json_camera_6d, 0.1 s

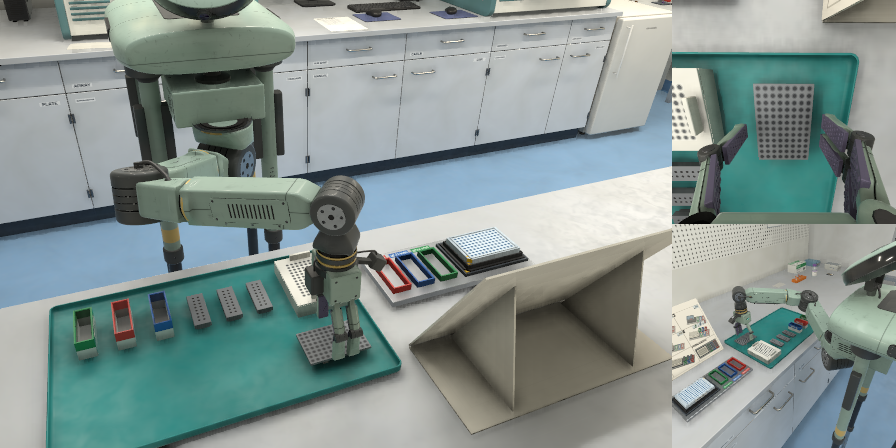R -4 180 931, -3 84 54, 39 51 -77, 90. Base. Camera 1600, 3 -84 -54
{"arm": {"position": [-0.004, 0.180, 0.931], "rotation": [0.922, -0.186, 0.339, 0.385, 0.506, -0.771], "gripper": 0.090}, "base": [0.000, 0.000, 0.000]}

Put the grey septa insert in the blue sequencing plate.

{"arm": {"position": [-0.004, 0.188, 0.937], "rotation": [0.922, -0.186, 0.339, 0.385, 0.507, -0.771], "gripper": 0.090}, "base": [0.000, 0.000, 0.000]}
